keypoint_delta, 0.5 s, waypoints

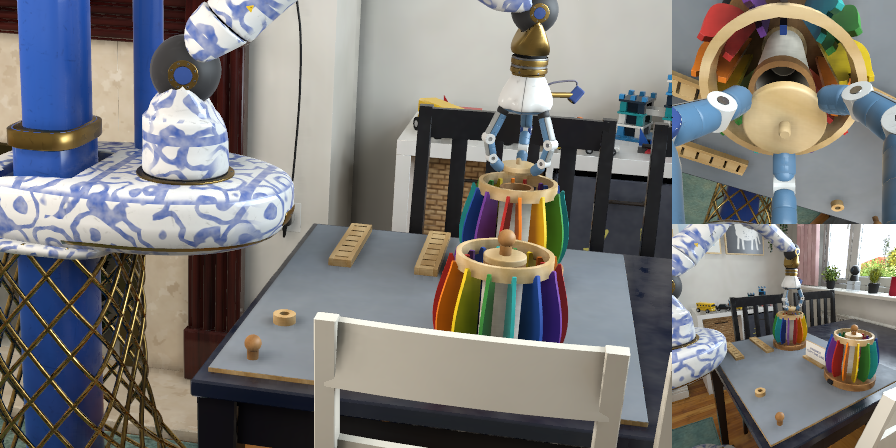R 323 430 1779, -1 100 1, -27 1 -96, 51, tips 0 -32 146, 28 17 146, -30 18 146. Base. Camera 640, 1 29 96, 100 -4 0

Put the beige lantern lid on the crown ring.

R501507503497500485506500514t500525490i469482483m532481483 B500500500
